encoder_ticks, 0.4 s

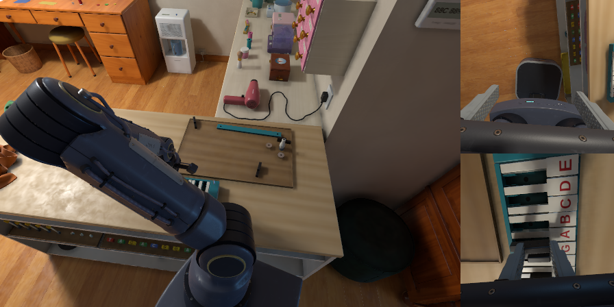R joints -23 48 -69 124 56 29 85, 331 -376 842, 2 -8 -100, -26 96 -8, 36. L joints -37 18 3 87 -16 89 42, 375 43 1175, 0 0 -100, 0 -100 0, 110. Torso joints 529. Base. Head -68 52. Camera 1 -71 1536, 23 -57 -79, -93 -37 0
1791,2596,1267,3455,2683,2377,3016,36,1623,2249,2079,3033,1865,3061,2528,110,529,0,0,2048,1272,2637

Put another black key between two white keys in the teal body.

1830,2597,1289,3438,2682,2404,3004,0,1623,2249,2079,3033,1865,3062,2528,110,529,0,0,2048,1273,2637
